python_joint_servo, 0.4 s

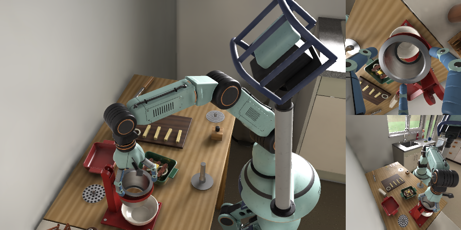R joints -45 27 57 -5 93 35, 390 383 199, -7 -3 -100, 98 18 -7, 110, tips 0 -63 147, 55 32 147, -54 31 146. Torso joints 242. Base. Camera 73 1110 1122, 19 -74 -64, -97 -24 -1
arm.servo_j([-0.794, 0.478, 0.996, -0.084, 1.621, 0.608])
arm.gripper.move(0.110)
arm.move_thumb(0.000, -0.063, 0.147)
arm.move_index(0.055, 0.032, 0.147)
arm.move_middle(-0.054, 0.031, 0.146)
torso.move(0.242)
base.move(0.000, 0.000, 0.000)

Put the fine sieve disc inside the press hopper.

arm.servo_j([-0.726, 0.268, 1.267, -0.075, 1.546, 0.545])
arm.gripper.move(0.082)
arm.move_thumb(0.000, -0.055, 0.147)
arm.move_index(0.040, 0.023, 0.147)
arm.move_middle(-0.038, 0.022, 0.146)
